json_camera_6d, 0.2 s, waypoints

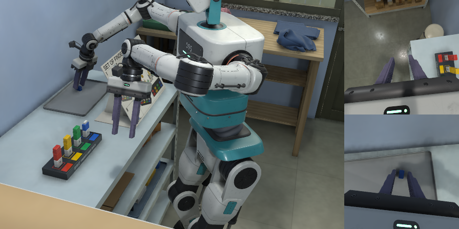R -457 -147 2066, -33 71 62, 52 -41 75, 37. L -151 55 1313, -15 97 19, -95 -19 23, 46. Base. Camera 962, 4 -86 -50
{"right": {"position": [-0.457, -0.147, 2.066], "rotation": [-0.786, -0.571, 0.237, 0.523, -0.409, 0.748], "gripper": 0.037}, "left": {"position": [-0.151, 0.055, 1.313], "rotation": [-0.263, 0.142, -0.954, -0.954, -0.188, 0.235], "gripper": 0.046}, "base": [0.000, 0.000, 0.000]}

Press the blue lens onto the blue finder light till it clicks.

{"right": {"position": [-0.457, -0.139, 2.071], "rotation": [-0.785, -0.573, 0.236, 0.523, -0.408, 0.748], "gripper": 0.037}, "left": {"position": [-0.151, 0.055, 1.313], "rotation": [-0.262, 0.143, -0.954, -0.954, -0.187, 0.234], "gripper": 0.046}, "base": [0.000, 0.000, 0.000]}
